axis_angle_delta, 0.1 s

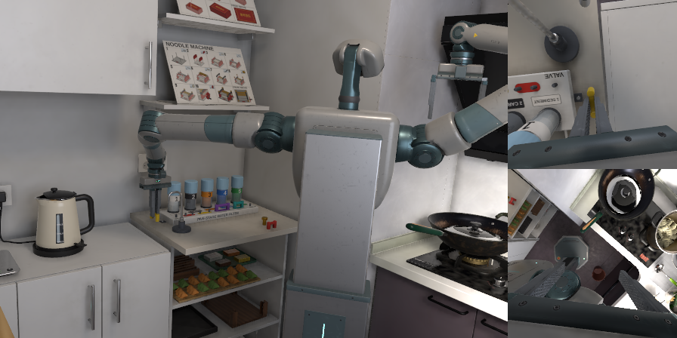R 177 -327 569, 0 0 -100, -13 -99 0, 128. L 376 788 43, 0 0 -100, -80 60 0, 11. Base. Camera -1409 -33 651, 96 21 -19, 23 -97 6

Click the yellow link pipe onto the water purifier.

right position: -0.1 -0.1 0.0; rotation: 0.83 -0.56 -0.01 0.1
left position: -0.6 -2.8 3.5; rotation: 0.00 0.00 1.00 12.0; gripper: 0.0
base: 0.0 0.0 0.0
